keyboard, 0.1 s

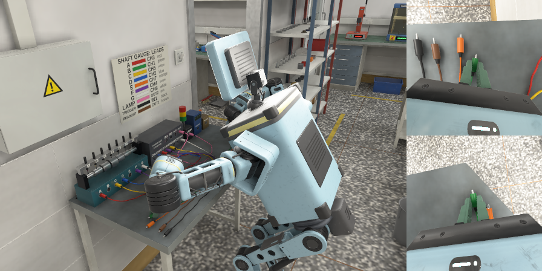R 192 812 1663, 25 87 43, 88 -1 -48, 13. L -220 813 979, -38 86 -33, -66 0 75, 12. Base. Camera 829, -1 44 90, 100 3 0

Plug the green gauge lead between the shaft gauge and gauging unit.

R> x13 L> x12
